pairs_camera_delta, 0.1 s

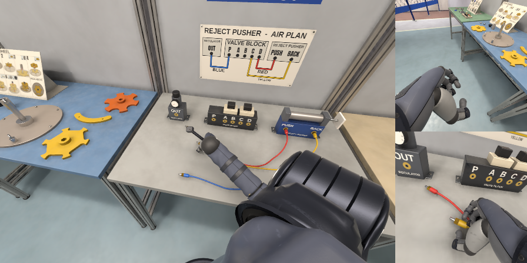R 19 74 824, -36 49 80, 50 -62 61, 15, tips 17 26 107, 17 69 108, 7 44 74, -10 40 66, -22 39 60. L -545 316 246, 19 17 97, 97 10 -21, 14, tips 17 -26 107, 17 -68 108, 7 -43 74, -10 -40 66, -21 -39 60. Base. Head -42 45. Camera 635, 0 -70 -71

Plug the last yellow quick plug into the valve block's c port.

R: position x=+3 y=-3 z=-6 rotation rx=-0.6 ry=-0.3 rz=+0.3 grip=+1 thumb thumb_x=+0 thumb_y=+0 thumb_z=+0 index index_x=+0 index_y=+0 index_z=+1 middle middle_x=+0 middle_y=+0 middle_z=+0 little little_x=+0 little_y=+0 little_z=+0 | L: position x=+0 y=+0 z=+0 grip=+1 thumb thumb_x=+0 thumb_y=+0 thumb_z=+0 middle middle_x=+0 middle_y=+0 middle_z=+0 ring ring_x=+0 ring_y=+0 ring_z=+0 little little_x=+0 little_y=+0 little_z=+0 | base forward=+0 left=+0 turn_left=+0.0 | head pan=+0.1 tilt=+0.0
